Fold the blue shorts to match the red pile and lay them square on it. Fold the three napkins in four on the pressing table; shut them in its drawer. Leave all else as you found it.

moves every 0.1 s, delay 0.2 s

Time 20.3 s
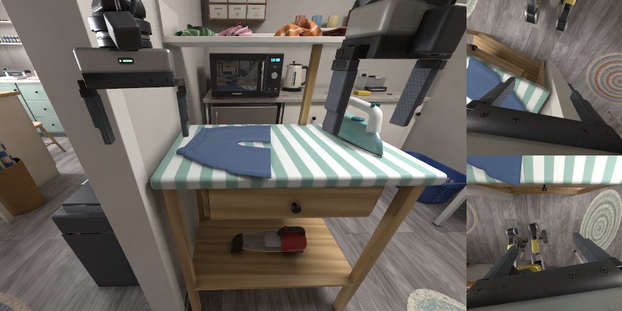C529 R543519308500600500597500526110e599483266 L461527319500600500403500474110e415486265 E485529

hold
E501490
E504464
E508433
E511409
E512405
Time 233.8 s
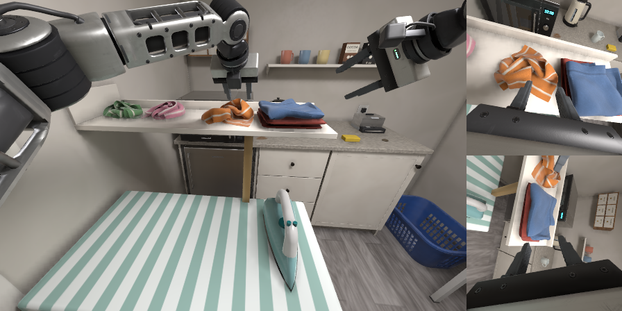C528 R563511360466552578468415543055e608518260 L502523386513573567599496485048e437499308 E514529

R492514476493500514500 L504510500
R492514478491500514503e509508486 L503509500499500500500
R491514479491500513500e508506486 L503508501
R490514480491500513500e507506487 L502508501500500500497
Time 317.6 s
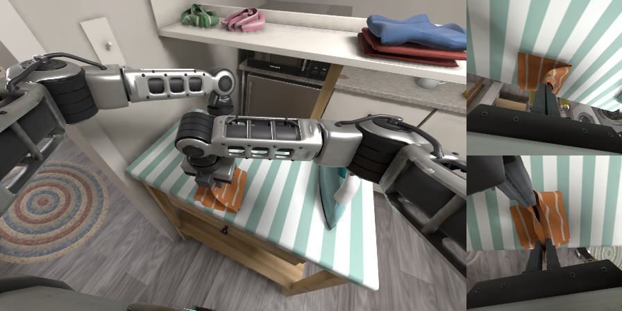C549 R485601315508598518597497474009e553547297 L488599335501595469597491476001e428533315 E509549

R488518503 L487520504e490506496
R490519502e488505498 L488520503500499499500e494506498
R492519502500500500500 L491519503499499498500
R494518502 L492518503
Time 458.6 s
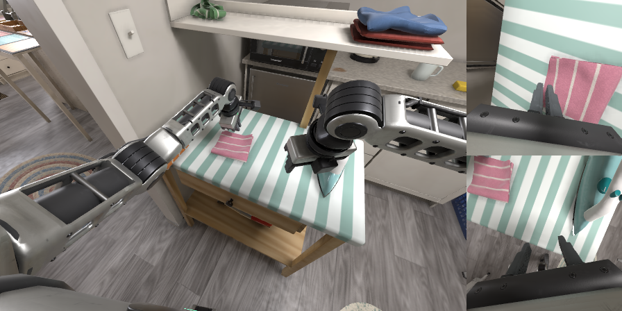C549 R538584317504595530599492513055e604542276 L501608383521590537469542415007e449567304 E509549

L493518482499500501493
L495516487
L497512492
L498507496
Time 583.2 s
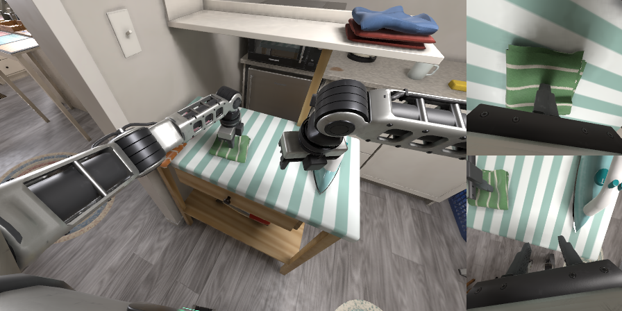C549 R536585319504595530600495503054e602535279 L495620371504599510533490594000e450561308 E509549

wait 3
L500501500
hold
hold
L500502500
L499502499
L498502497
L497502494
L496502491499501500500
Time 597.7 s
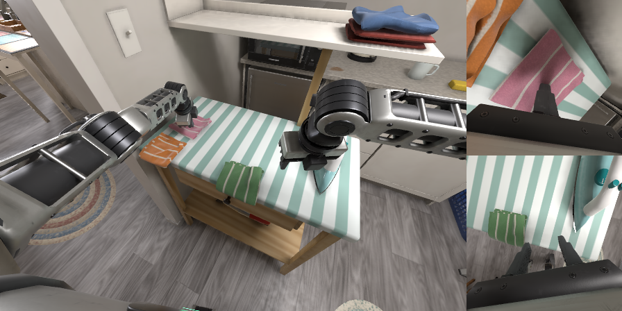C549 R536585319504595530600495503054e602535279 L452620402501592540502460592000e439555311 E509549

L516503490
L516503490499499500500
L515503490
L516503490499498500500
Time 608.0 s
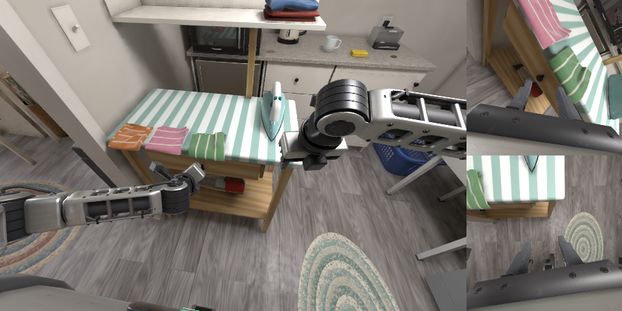C549 R536585319504595530600495503054e602535279 L461621342494559580580454540049e396572280 E509549

L501514504505512511500
L500514505505512511504
L500514506505512511500
L501514507505512511500
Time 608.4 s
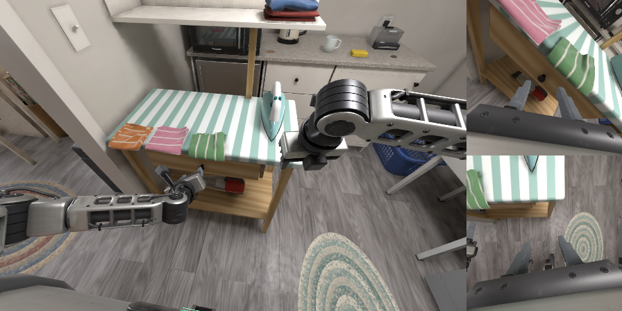C549 R536585319504595530600495503054e602535279 L461628343499552585592467521053e396572279 E509549

L500515507505512512500
L500515508505512512503
L500514509505511510500
L500513508504510509500
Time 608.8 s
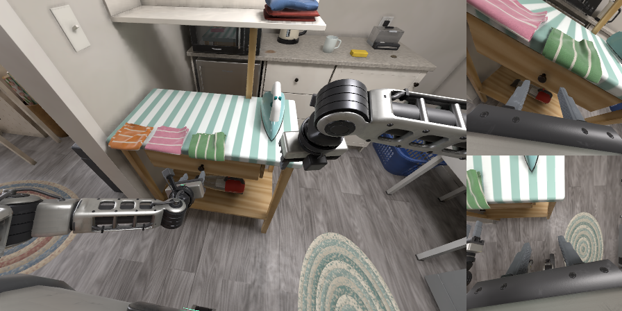C549 R536585319504595530600495503054e602535279 L461634346507546589599483501057e397573280 E509549

L501510506503508508500
L501507504502505505500
L500504502501502502500
hold
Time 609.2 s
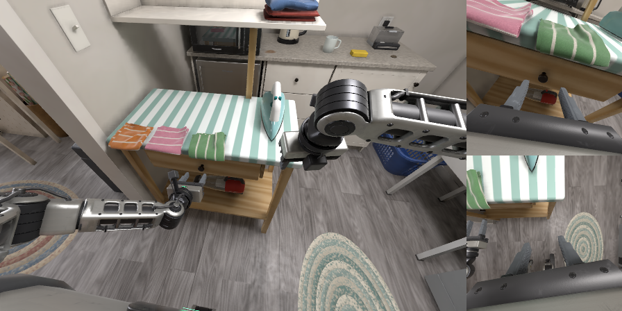C549 R536585319504595530600495503054e602535279 L461640350514541590599498485060e399574281 E509549

hold
hold
L500502503
L500505508
L501507513
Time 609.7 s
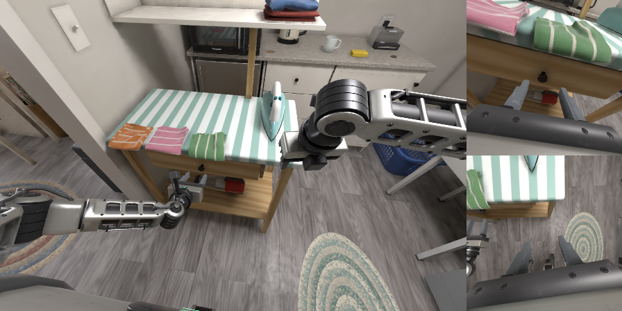C549 R536585319504595530600495503054e602535279 L461641350515541590599500484060e399574281 E509549

L501509516500500500497
L501511519e513503509
L503511521500500500496
L503509520
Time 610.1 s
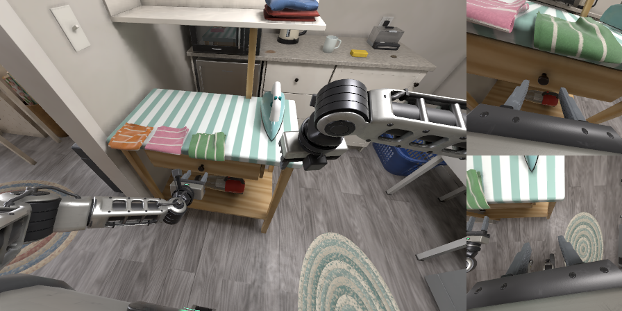C549 R536585319504595530600495503054e602535279 L461644356515541590599500484058e403576283 E509549

L502508518
L502506514
L502504510
L501502505
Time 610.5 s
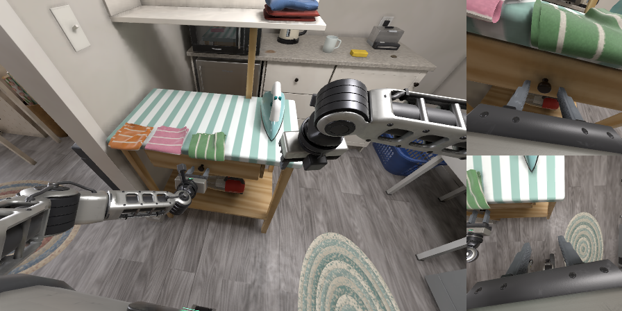C549 R536585319504595530600495503054e602535279 L462648364515541590599500484054e409577286 E509549

hold
hold
L499500500500500500472
hold
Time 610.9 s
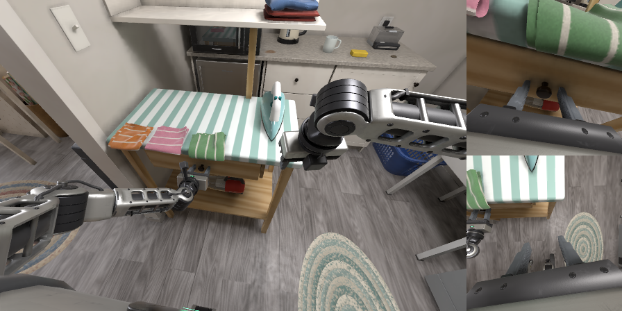C549 R536585319504595530600495503054e602535279 L463649367515541590599500484054e412578287 E509549

hold
hold
L500500500500500500490
L500500500500500500490
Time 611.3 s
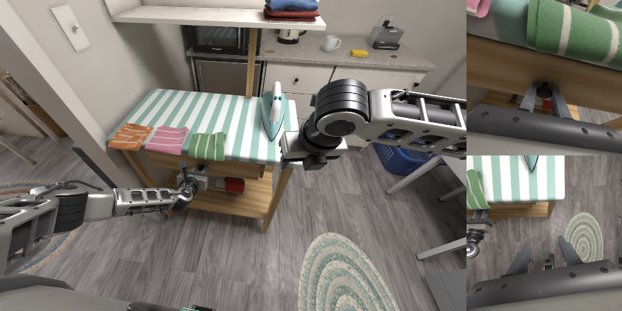C549 R536585319504595530600495503054e602535279 L463649367515541590599500484028e411578287 E509549

L500500500500500500490
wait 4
L499501499
L499501497
L499501495
L499501494
L499501494
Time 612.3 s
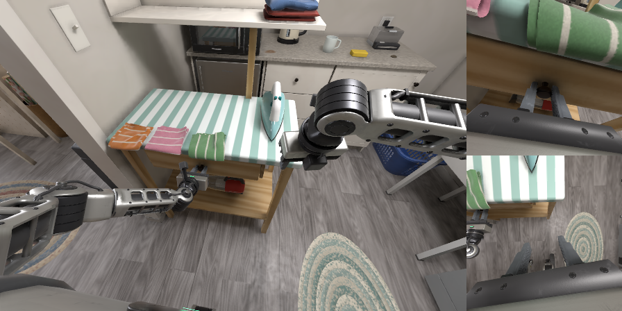C549 R536585319504595530600495503054e602535279 L463649367515540590599500484028e411578287 E509549

L499501495
L499501495
L499501495
L499501496
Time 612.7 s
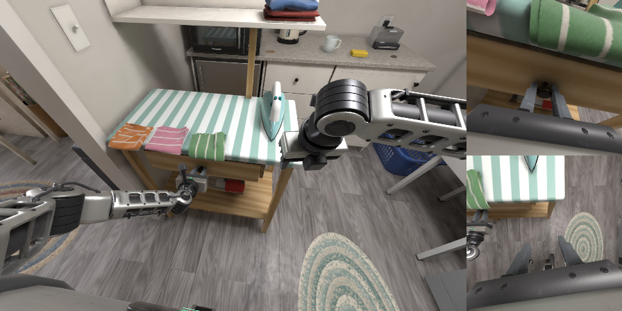C549 R536585319504595530600495503054e602535279 L463649365515540590599500484028e410578286 E509549

hold
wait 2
L499501497
L499501494
L498501489
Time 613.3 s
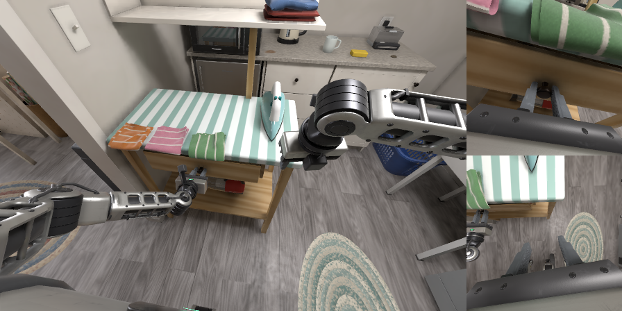C549 R536585319504595530600495503054e602535279 L462649364515540590599500484028e409578286 E509549

L497501485
L497501482
L497501481
L497501480499500501500
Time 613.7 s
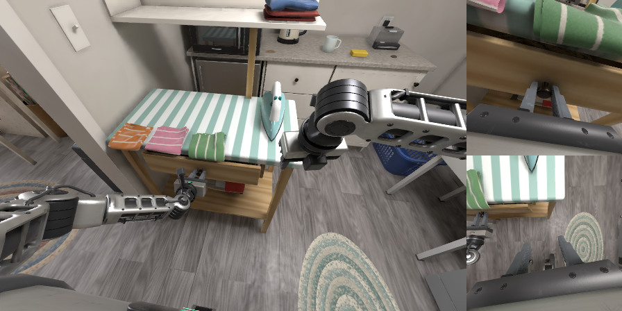C549 R536585319504595530600495503054e602535279 L462649360515540590599500484028e407578284 E509549

L497501480
L497501480
L497501479
L496501479
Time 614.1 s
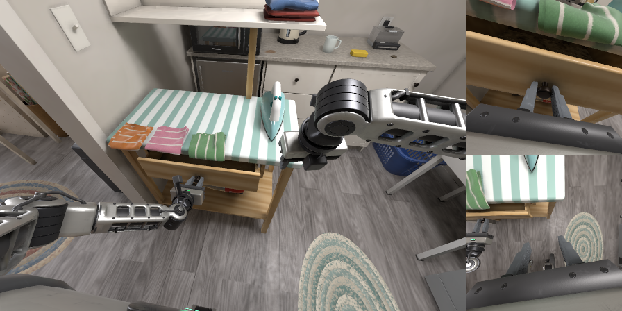C549 R536585319504595530600495503054e602535279 L460649351515541590599500484028e404578280 E509549

L497501479
L497501480
L497501480
L497501479
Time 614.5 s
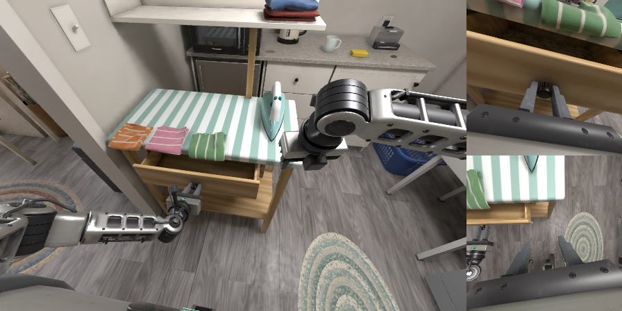C549 R536585319504595530600495503054e602535279 L459649343515541590599500484028e400578277 E509549

L497501479
L497501479
L497501480
L497501480
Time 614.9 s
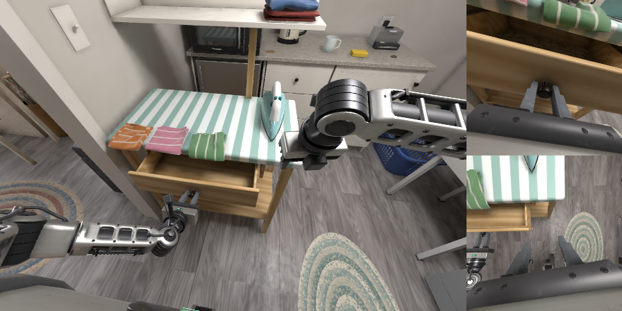C549 R536585319504595530600495503054e602535279 L457649334515541590599500484028e397578273 E509549

L497501481
L497501484
L498501488
L499501492
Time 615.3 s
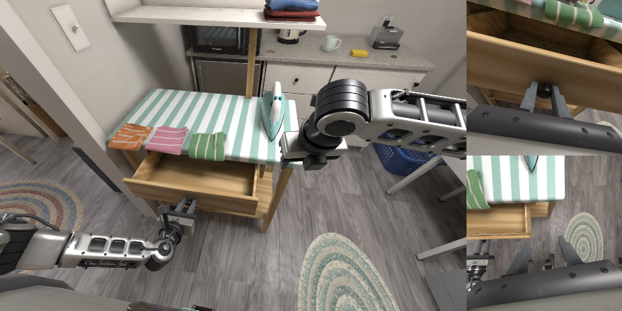C549 R536585319504595530600495503054e602535279 L456649326515541590599500484028e395578270 E509549

hold
hold
hold
L500501498
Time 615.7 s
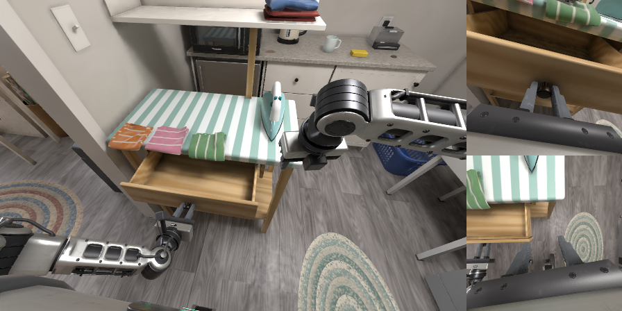C549 R536585319504595530600495503054e602535279 L456649323515541590599500484028e394578269 E509549

L499501496
L499501494
L499501493
L499501493
L499501493
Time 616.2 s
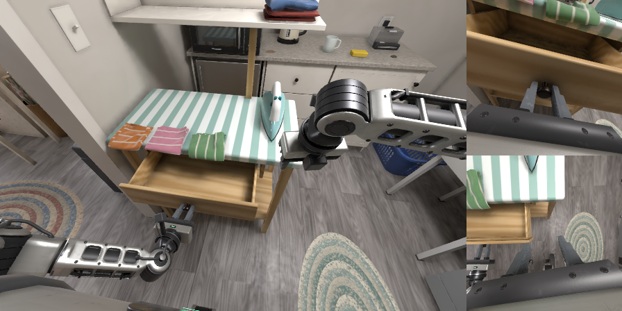C549 R536585319504595530600495503054e602535279 L455649321515541590599500484028e394578268 E509549

L499501493
L499501493
L499501494
L499501494
